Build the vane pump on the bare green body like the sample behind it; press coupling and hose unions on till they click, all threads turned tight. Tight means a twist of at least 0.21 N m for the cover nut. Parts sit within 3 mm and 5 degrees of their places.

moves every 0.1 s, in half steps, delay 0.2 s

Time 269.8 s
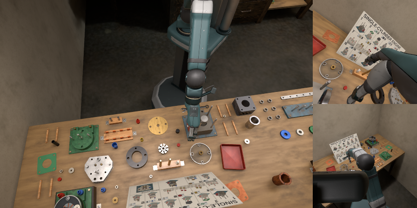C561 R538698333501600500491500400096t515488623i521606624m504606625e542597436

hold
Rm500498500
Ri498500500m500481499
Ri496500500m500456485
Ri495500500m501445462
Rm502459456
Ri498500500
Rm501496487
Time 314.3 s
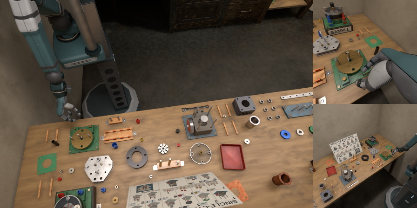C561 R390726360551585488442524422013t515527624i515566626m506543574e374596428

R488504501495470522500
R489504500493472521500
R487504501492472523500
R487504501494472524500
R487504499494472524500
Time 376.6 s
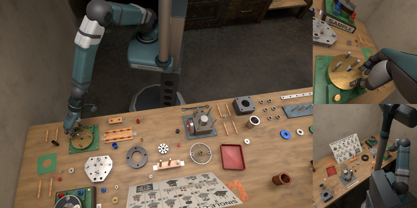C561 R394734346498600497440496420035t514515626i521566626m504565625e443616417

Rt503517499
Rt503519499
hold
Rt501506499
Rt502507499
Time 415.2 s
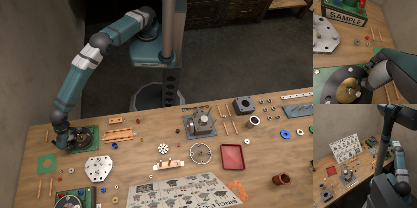C561 R389739328518596522443529423011t515529624i515565624m507545562e439646409

Rt501514496i502488497
Rt500499500i500501500
Rt500497500i500503500
Rt500496500i500504500
Rt501491499i500508500m500499505
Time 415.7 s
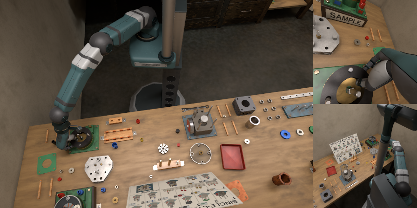C561 R389739328518596521443528422014t515527625i515567625m507545562e439645409

Rt500494500i500508501m500499506
Rt500497500i500504501m500500506
R499496502t500501500i500498500m500500506
R500478500m500500505
R500456500m500499504
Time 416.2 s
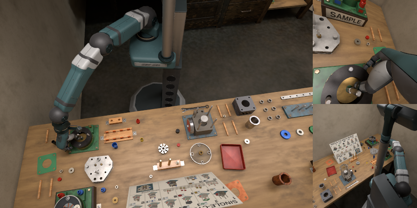C561 R389738328518596522443529423025t515520624i515575625m507544570e439646409

R502450501i500499500m500500502
R501454503m500500502
R500472500
hold
R500498500
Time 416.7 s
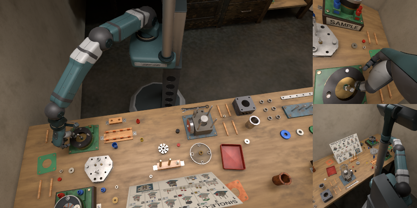C561 R390728328518596522443529423022t515521624i515572625m507544574e439640411

hold
hold
hold
R498500499
R496502498
hold
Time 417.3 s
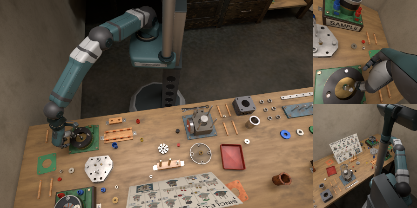C561 R390728328518596522443529423022t515521624i515572625m507544574e440639411

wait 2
Ri500501500
Rt500493502i501509502m499501507
Rt500482502i502518502m498509530
Rt500473500i502524500m497536547
Rt500474497i502524497m497558540
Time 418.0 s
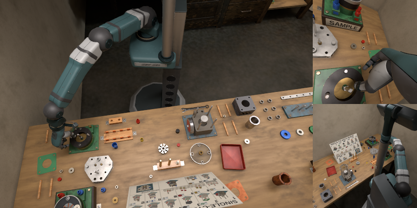C561 R389728328518596522443529423035t515514626i516582627m506544585e439640411

Ri505516497m500545521
Rm501527503
Rm501513499
hold
hold
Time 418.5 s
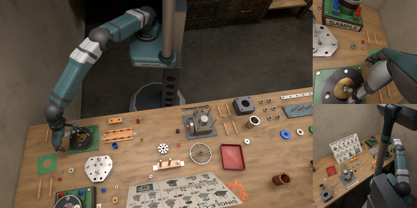C561 R389728328518596522443529423096t515488623i521606624m504602625e439640411

hold
R500474500
R502450501t500510501i500495501m500493500
R509436500494498504500t500516501i500488501m500487500
R519440497490496507500t500515501i500486501m500487501
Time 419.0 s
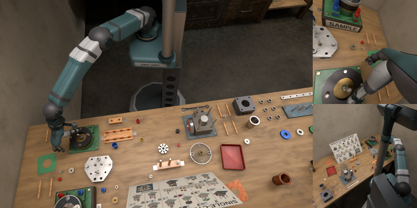C561 R389723328518596522443529423096t515490624i521605625m504605625e440637411

R532454497484492512500t500505500i500489500m500489500
R543474502480490515500t500503500i500496500m500495500
R552480512477490516500t500503500i499500500m500501500
R555482520477490516500t500510500i500496500m500499500
R549484522481492513500t500501500i500500499m500499500
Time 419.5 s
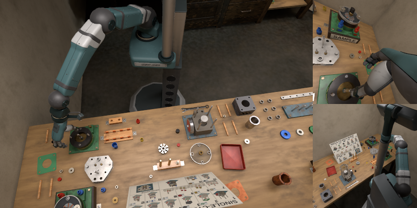C561 R397713328506600508447510416071t515504624i521590626m504591625e448618418

R538488519487494510500t500508500i500494500m500495500
R519494511t500496500i500501500m500498500
hold
Ri500502500
R501500498500500500500
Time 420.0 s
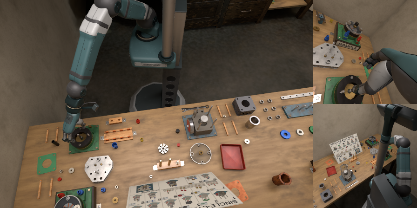C561 R405710331498600497450497413066t515508625i521588625m504588625e453608423

hold
hold
hold
B495500500
B487500500
B476500500
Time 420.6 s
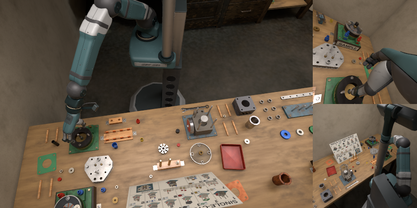C561 R405710331498600497450497413068t515505624i521588625m504588625e453608423

B467500501
B458500501
B451500501
B444500501
B439500501
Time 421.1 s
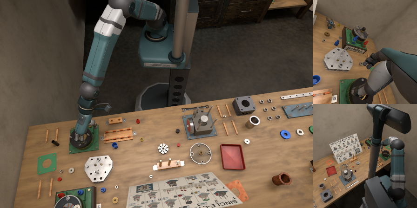C561 R421710330499600497450497413068t515505624i521588625m504588625e467608422

B435500500
B431500500
B430500500
R502500501 B430500501
B431500500
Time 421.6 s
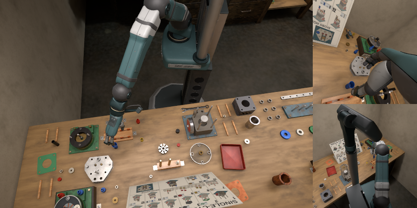C561 R460710327498600497451497413068t515505624i521588625m504588625e507608419

B435500500
B439500500
B444500501
B451500500
B459500500
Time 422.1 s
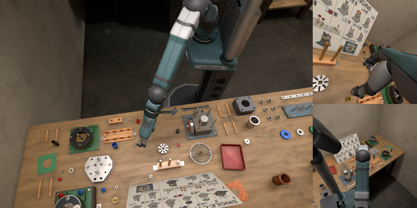C561 R491710325498600497451497413068t515505624i521588625m504588625e535608417

R497500501 B467500500
B476500500
B486500500
hold
hold
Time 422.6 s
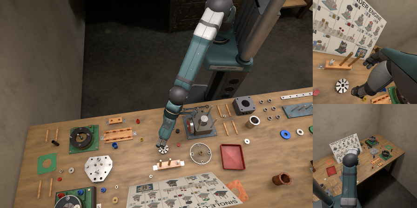C561 R510710324498600497451497413068t515505624i521588625m504588625e558608415

R496524500 B500500500
R496550500
R495570498
R490582498500502500500
R490590498
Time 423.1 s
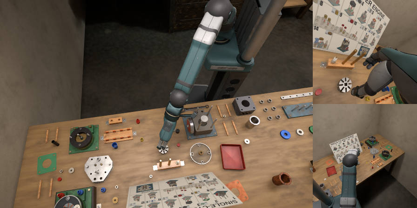C561 R510719323498600498451497413068t515505624i521588625m504588625e556613412

R492588499
R492582499
R493576501500502500500
R496558500
R500540500
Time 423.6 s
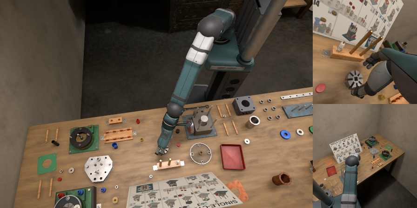C561 R507742323499600498450498414068t515505624i521588625m504588625e551628405

R500520500
hold
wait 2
Rt500505500i500495500m500495500
hold
Rt500505500i500495500m500495500
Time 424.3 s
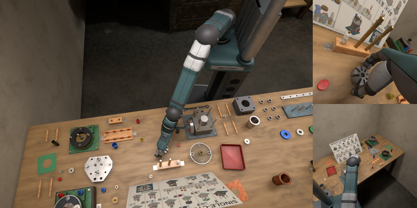C561 R507747323499600498449497414068t515505624i521588625m504588625e550632403

Rt500504500i500495500m500495500
Rt500504500i500495500m500495500
Rt500504500i500495500m500495500
Rt500504500i500495500m500495500
Rt500504500i500501500m500499500
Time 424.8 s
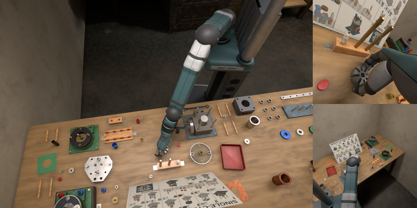C561 R507747323499600498449497414054t515512624i521580625m504580625e550632403

Rt500506499i500497499m500498499
Rt501514498i500492499m500496499
R500494500t501520497i500487498m500493498
R501468498t501519497
R503438497t501520496i499486498m500491498
R506412496
R507396494500498500500
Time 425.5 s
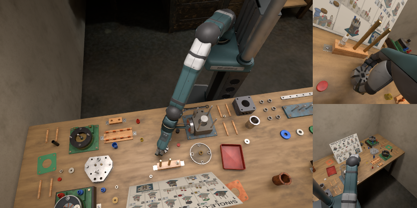C561 R507743323499600498449497414047t515516624i522578625m504578625e550630404

R508390492
R510392493500498500500
R516396489500496500500
R525406478500494500500
R546438459500490500500
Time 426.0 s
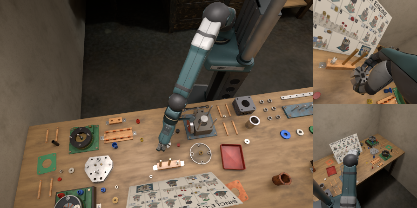C561 R509716321499600497451497413047t515515624i521577625m504577625e555614411

R568470440500486500500
R579490430500484500500
R576490431500484500500
R559478450500488500500
R540468469500492500500
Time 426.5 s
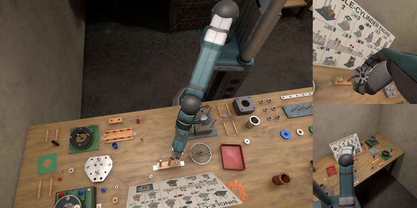C561 R526705306499600498462497407047t515515624i521577625m504577625e564613408

R520476485
R509490495
hold
hold
hold
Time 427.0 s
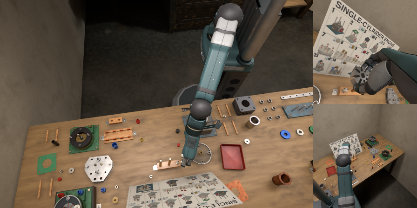C561 R531701301499600498466497406047t515515624i521577625m504577625e566613407

B505500499
B514500496
B524500493
B534500490
B543499487
B550499485
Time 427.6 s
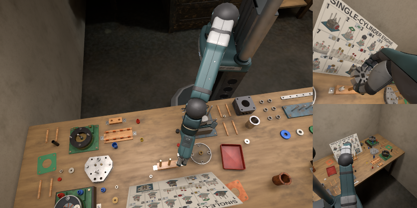C561 R522701303499600498465497407047t515515624i521577625m504577625e556613408

B557499484
B562499484
B566499481
B569499481
B570499480
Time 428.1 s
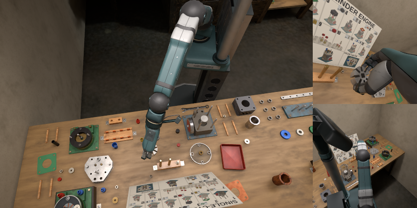C561 R488701310499600498460497409047t515515624i521577625m504577625e529613413

R497498501 B569499480
B567499481
R502496501 B563499482
B559499483
B553499485
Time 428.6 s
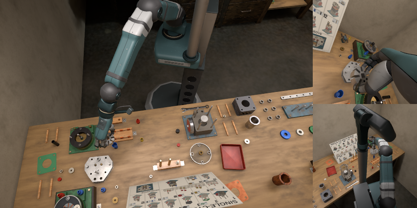C561 R435701323499600498453497412047t515515624i521577625m504577625e482613424

B546499488
R502498501 B537499490
B527499493
B517500496
hold
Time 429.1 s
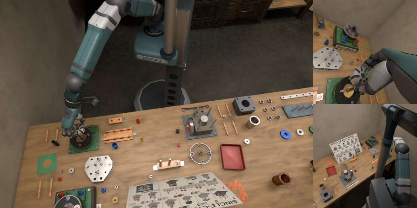C561 R403701335499600498448497415047t515515624i521577625m504577625e457613432

hold
hold
hold
hold
hold
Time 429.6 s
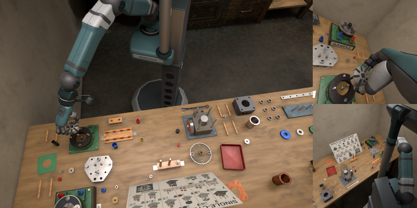C561 R401701335498600498448497415047t515515624i521577625m504577625e455613432

hold
R496522500
R490548502500502500500
R486570502501504498500
R486574502499504497500
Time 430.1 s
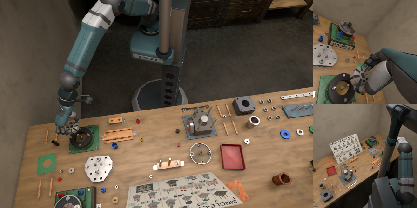C561 R400702336498600498448497415047t515515624i521577625m504577625e455614432

R490564502
R495546502500502500500
R497522501
hold
hold
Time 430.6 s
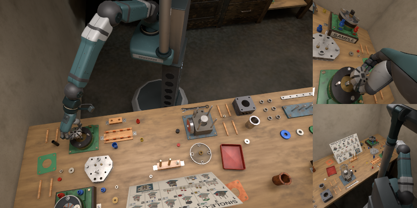C561 R397720336500600498445498416047t515515624i521577625m504577625e451624427

hold
R499498502
hold
R500502500
R502506501
R502510501
R502510501
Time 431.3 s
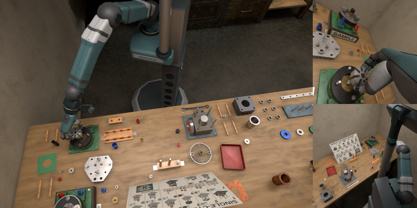C561 R397721336500600498445498416047t515515624i521577625m504577625e451624427

R499510502
R499510502
R500510500
R502508501
R502508501
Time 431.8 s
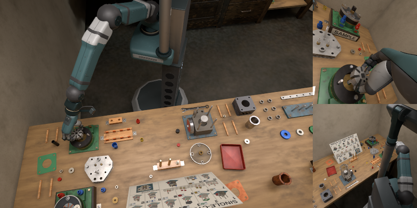C561 R397724336500600498445498416047t515515624i521577625m504577625e450626426

R499508502
R500510500
R500510500
R500510500
R499510502
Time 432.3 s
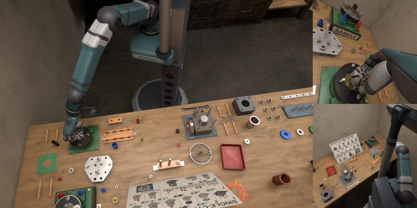C561 R397727336500600498445498416047t515515624i521577625m504577625e450627426

R501510503
R501510503
R500508500
R500508500
R500510500
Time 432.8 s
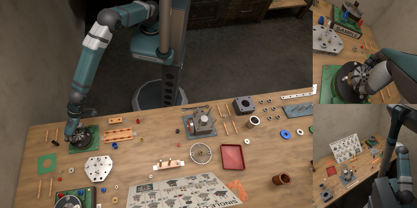C561 R397730336500600498445498416047t515515624i521577625m504577625e449629425

R500510500
R500510500
R501510503
R499510502
R500506500
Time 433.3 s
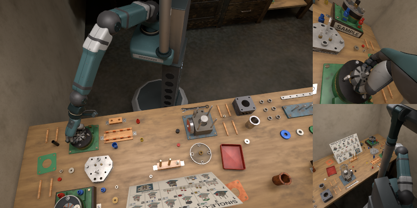C561 R397733336500600498445498416047t515515624i521577625m504577625e449631424

R500506500
hold
hold
R500498500500500500500t501521497m501493499
hold
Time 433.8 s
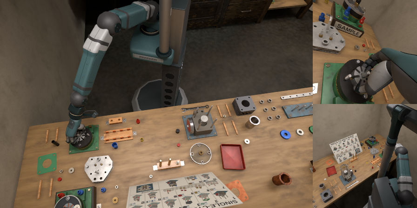C561 R397734336500600498445499416047t515515624i521576625m504576625e449632424

hold
hold
R500500500t501519497i499489498m500494498
Rt500508499i500495499m500497499
Rt500499500i500501500m500501500
Rt500497500i500502500m500502500
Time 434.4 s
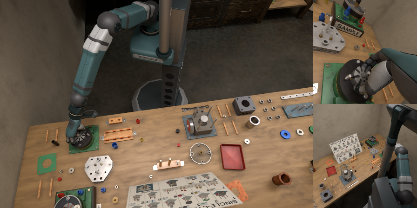C561 R397734336500600498445499416047t515515624i521577625m504577625e449632424

Rt500496500i500504500m500504500
Rt500496500m500504500
Ri500503500
hold
hold
